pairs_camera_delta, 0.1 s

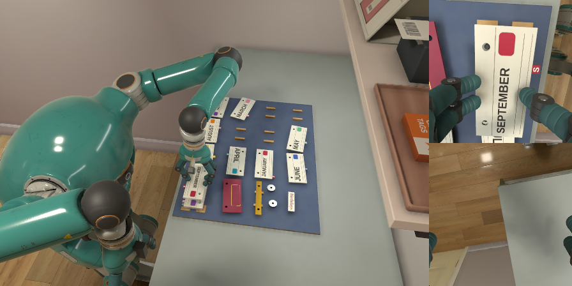R -161 258 708, 0 71 70, 27 -68 68, 126, tips 0 -75 146, 12 74 147, -12 74 147. L -54 107 1106, 1 71 70, -99 -10 12, 38, tips 0 28 146, 12 -28 147, -12 -28 147. Base. Camera 1754, 0 -71 -70

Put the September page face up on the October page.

R: position x=+0 y=+0 z=+0 | L: position x=+0 y=+4 z=+4 grip=-15 thumb thumb_x=+0 thumb_y=-14 thumb_z=-5 index index_x=+0 index_y=+11 index_z=-3 middle middle_x=+0 middle_y=+11 middle_z=-3 | base forward=+0 left=+0 turn_left=+0.0
